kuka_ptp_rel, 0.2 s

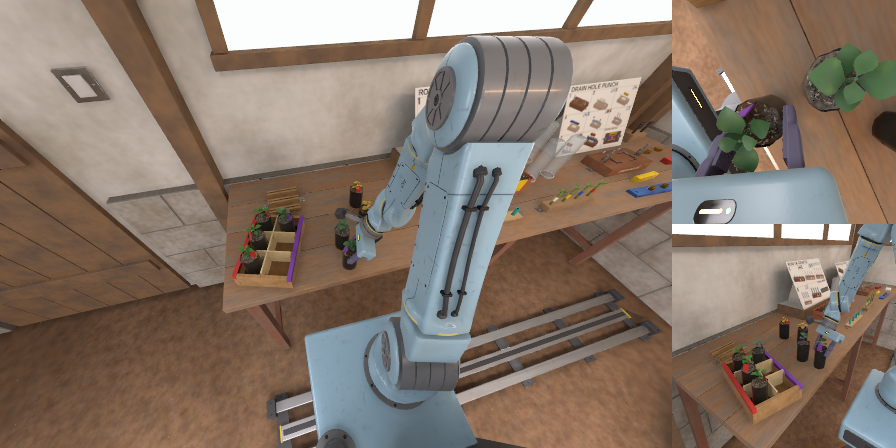R joints 15 18 3 144 54 38 24, 374 34 75, 13 49 -86, 97 -26 0, 48. Torso joints 451. Camera 14 167 633, 62 -15 -77, -23 -97 0

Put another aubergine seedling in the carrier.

PTP_REL {A1 -0.33, A2 -1.17, A3 -0.39, A4 -0.21, A5 -1.89, A6 0.89, A7 1.78}
GRIP(37.2)
